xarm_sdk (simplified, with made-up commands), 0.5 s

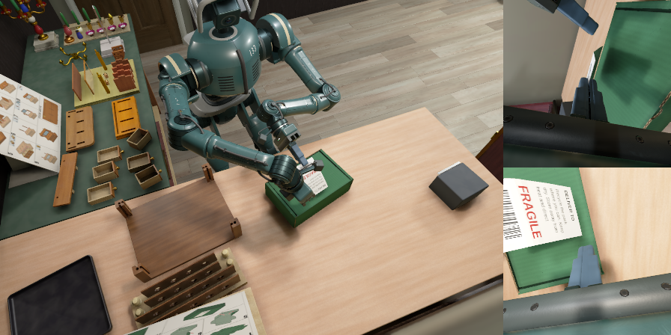R 621 -88 135, 10 37 -92, 99 -1 11, 0. L 528 -21 162, 91 3 -40, -40 0 -91, 0. Base. Camera 939 -449 968, -50 28 -82, 55 83 -5
right.set_servo_cartesian([621.3, -88.2, 135.0, 173.4, -21.7, 91.6])
right.set_gripper_position(0)
left.set_servo_cartesian([528.1, -20.8, 162.0, -113.8, 0.6, -88.2])
left.set_gripper_position(0)
base.move(0.0, 0.0, 0.0)

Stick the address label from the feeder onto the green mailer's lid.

right.set_servo_cartesian([621.2, -86.8, 134.7, 173.4, -21.7, 91.6])
right.set_gripper_position(1)
left.set_servo_cartesian([522.7, -30.4, 152.2, -113.8, 0.5, -88.5])
left.set_gripper_position(5)
base.move(0.1, 0.0, 0.0)
